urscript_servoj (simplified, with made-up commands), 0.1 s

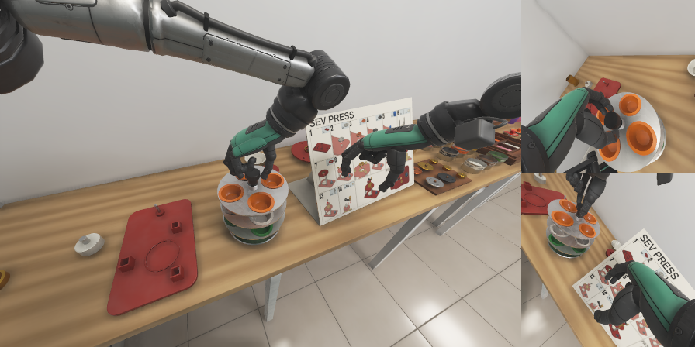R joints 102 82 -81 121 102 -65 -6, 446 -236 177, 0 0 -100, 70 72 0, 64, tips 15 8 125, 23 86 125, 6 86 126, -10 40 66, -22 39 59. L joints 134 4 -114 89 110 -107 151, 450 18 189, 1 1 -100, -19 -98 -1, 37, tips 15 -20 124, 24 -73 125, 6 -73 125, -10 -40 66, -21 -39 59. Torso joints 235. Base. Head 0 32. Camera 149 0 437, 77 0 -64, 0 -100 0
right: servoj([1.7888, 1.4257, -1.4133, 2.1111, 1.7737, -1.1267, -0.1096])
right: rq_move(86)
right: set_thumb([0.015, 0.008, 0.125])
right: set_index([0.023, 0.086, 0.125])
right: set_middle([0.006, 0.086, 0.126])
right: set_ring([-0.010, 0.040, 0.066])
right: set_little([-0.022, 0.039, 0.059])
left: servoj([2.3407, 0.0677, -1.9854, 1.5592, 1.9194, -1.8611, 2.6338])
left: rq_move(155)
left: set_thumb([0.015, -0.020, 0.124])
left: set_index([0.024, -0.073, 0.125])
left: set_middle([0.006, -0.073, 0.125])
left: set_ring([-0.010, -0.040, 0.066])
left: set_little([-0.021, -0.039, 0.059])
set_torso([0.235])
set_base([0.000, 0.000, 0.0000])
set_head([-0.0008, 0.5597])

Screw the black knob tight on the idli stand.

right: rq_move(87)
right: set_thumb([0.015, 0.007, 0.125])
right: set_little([-0.021, 0.039, 0.058])
left: servoj([2.3428, 0.0750, -1.9827, 1.5746, 1.9044, -1.8517, 2.6136])
left: rq_move(162)
left: set_thumb([0.015, -0.023, 0.124])
left: set_index([0.024, -0.071, 0.125])
left: set_middle([0.006, -0.070, 0.125])
set_base([0.000, 0.000, -0.0004])
